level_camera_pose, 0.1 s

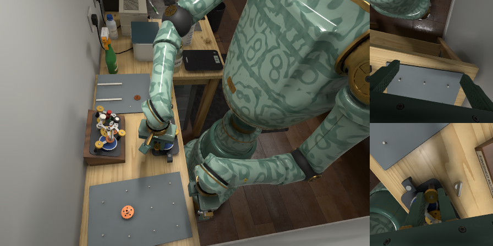R -20 655 321, 0 100 -1, -99 0 14, 23. L 120 639 149, 0 100 -1, 14 -1 -99, 110. Base. Camera 731, 10 84 54, 99 -12 0
R495664330500600499401500514023 L530660287500600499514499401110 B500500500

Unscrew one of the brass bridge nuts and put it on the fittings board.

R495664330500600499401500515038
